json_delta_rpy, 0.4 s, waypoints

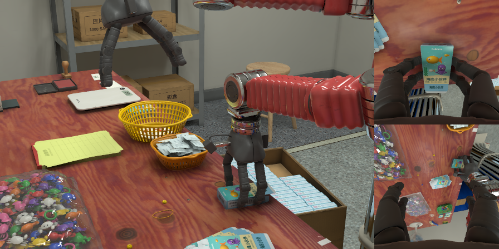R 607 -240 298, -13 32 -94, -99 4 15, 126, tips 18 -74 147, 18 74 146, -18 74 146, -18 -74 147. L 417 -161 19, -1 0 -100, -19 -98 1, 52, tips 18 34 146, 18 -34 146, -18 -34 146, -18 34 146. Camera 911 577 541, -41 -83 -38, -90 44 -1

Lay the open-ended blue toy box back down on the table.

{"right": {"position": {"x": -0.2, "y": -0.5, "z": 0.8}, "rotation": {"roll": 0.4, "pitch": 0.4, "yaw": -0.2}, "thumb": {"thumb_x": 0.0, "thumb_y": 0.1, "thumb_z": 0.1}, "index": {"index_x": 0.0, "index_y": 0.1, "index_z": -0.1}, "middle": {"middle_x": 0.0, "middle_y": 0.1, "middle_z": -0.1}}, "left": {"position": {"x": 0.3, "y": 0.1, "z": -0.7}, "grip": 0.53, "thumb": {"thumb_x": 0.0, "thumb_y": 8.3, "thumb_z": 0.2}, "index": {"index_x": 0.0, "index_y": -8.4, "index_z": 0.4}, "middle": {"middle_x": 0.0, "middle_y": -8.3, "middle_z": 0.3}, "ring": {"ring_x": 0.0, "ring_y": 8.3, "ring_z": 0.2}}}
